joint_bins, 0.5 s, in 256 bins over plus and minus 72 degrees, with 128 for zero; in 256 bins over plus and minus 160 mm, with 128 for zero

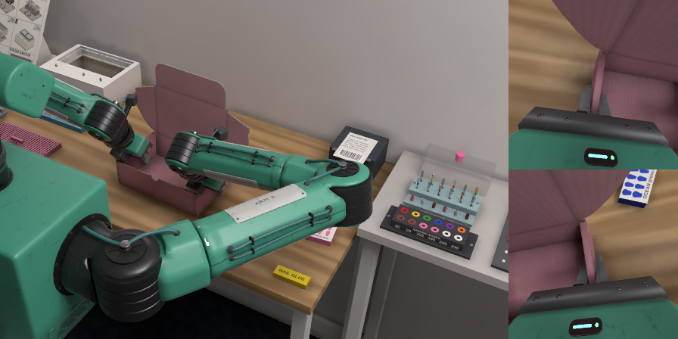R joints 93 35 -103 122 52 -81 96, 567 -110 22, 54 -3 -84, -6 -100 0, 9. L joints 95 36 -105 120 53 -75 90, 578 109 23, 54 -2 -84, -4 -100 0, 9. Torso joints 500. Base. Camera -449 -711 993, 71 35 -61, 47 -88 4

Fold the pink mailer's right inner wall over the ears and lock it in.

128 128 128 128 128 128 128 114 128 128 128 128 128 128 128 80 128 128 128 128
